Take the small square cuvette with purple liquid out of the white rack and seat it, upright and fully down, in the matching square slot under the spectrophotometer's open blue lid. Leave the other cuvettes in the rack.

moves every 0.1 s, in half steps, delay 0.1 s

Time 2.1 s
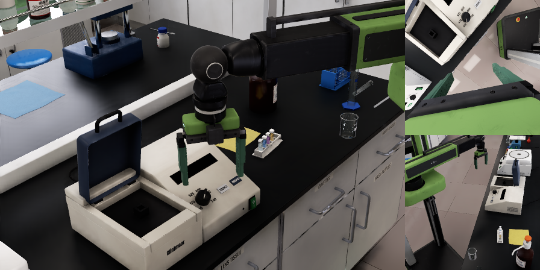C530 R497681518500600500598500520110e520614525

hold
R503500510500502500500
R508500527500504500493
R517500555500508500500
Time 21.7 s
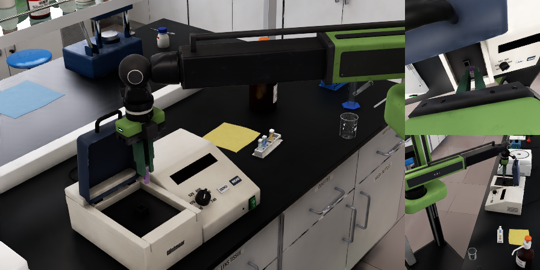C530 R455699551500600500573500568012e481632554

R482500487500494500500
hold
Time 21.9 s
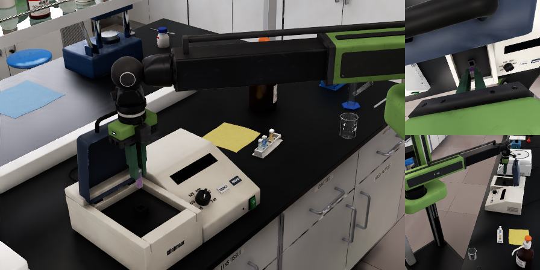C530 R452699549500600500571500570012e477632552

hold
hold
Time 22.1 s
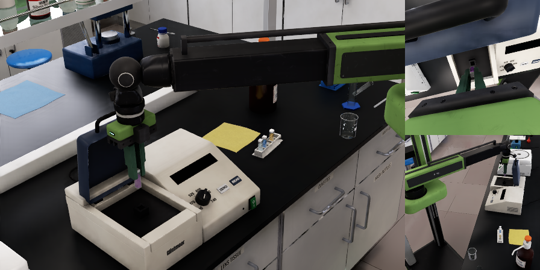C530 R451699549500600500571500571012e476632551

R500506502
R500518502e502518500
R500538500e502536500
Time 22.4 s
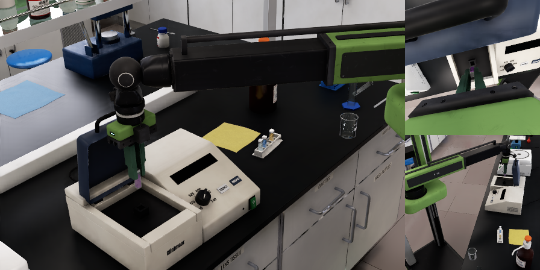C530 R451699549500600500571500571012e476632551

R500554500e502550500
R500564500e502558498
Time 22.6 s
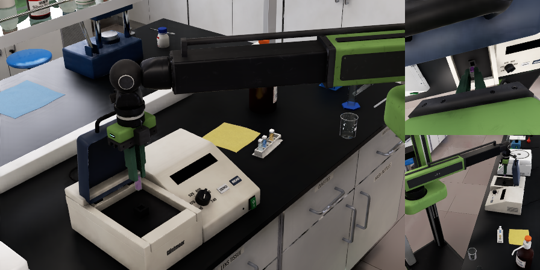C530 R451701549500600500571500571012e476634551

R500562500e502560500
R500552500e502552500
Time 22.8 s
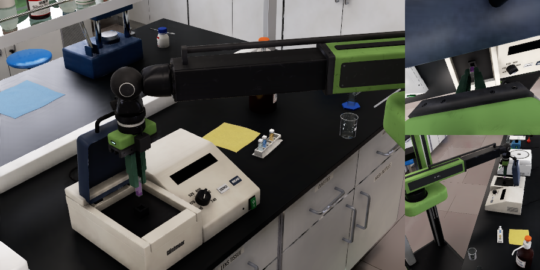C530 R451706549500600500571500571012e476639551

hold
hold
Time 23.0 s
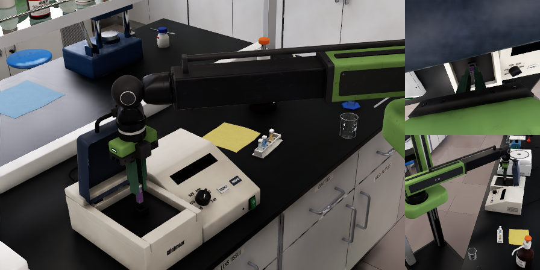C530 R451711549500600500571500571012e476644551

hold
hold
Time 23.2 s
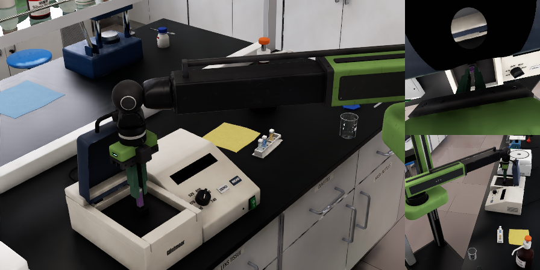C530 R451712549500600500571500571012e476645551

R502500500500498500500
R502500498
hold
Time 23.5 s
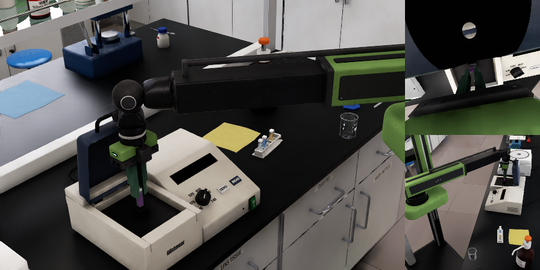C530 R451712549500600500571500571012e476645551

R500500498500498500500
hold
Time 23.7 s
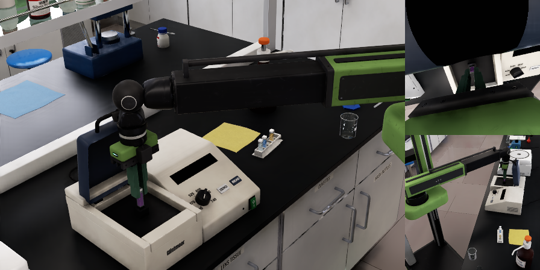C530 R452712549500600500570500571012e477645551

hold
hold
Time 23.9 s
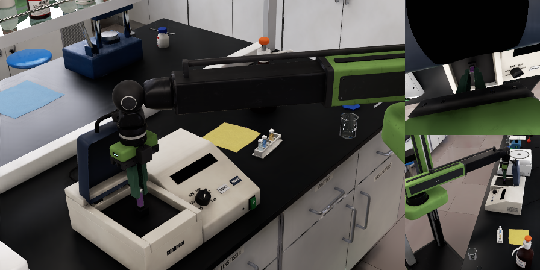C530 R452712548500600500570500572012e476645551

hold
R500502500
R500506500
R500508500
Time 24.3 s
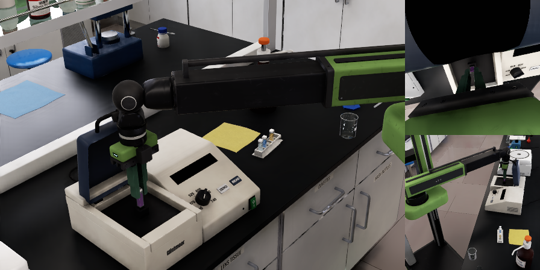C530 R452712548500600500570500572012e476645551

R500510500
R500508500
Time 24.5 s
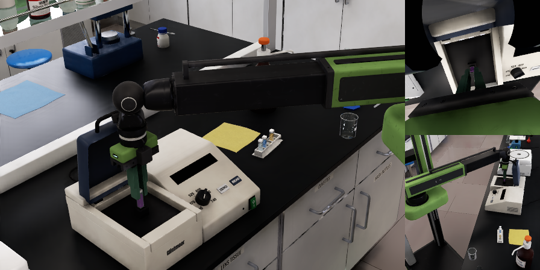C530 R452713548500600500570500572012e476646551

R500508500
hold
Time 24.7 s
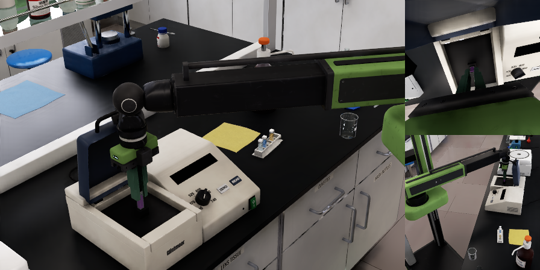C530 R452714548500600500570500572012e476647551

hold
hold
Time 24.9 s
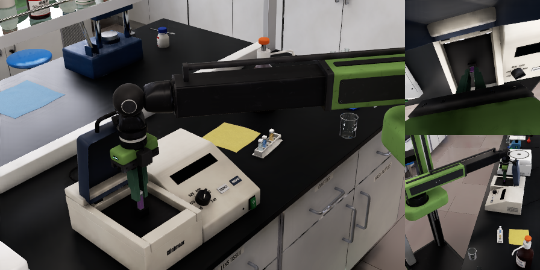C530 R452714548500600500570500572012e476647551

hold
R500502500
R500512500e502514500
R500526500e502526500
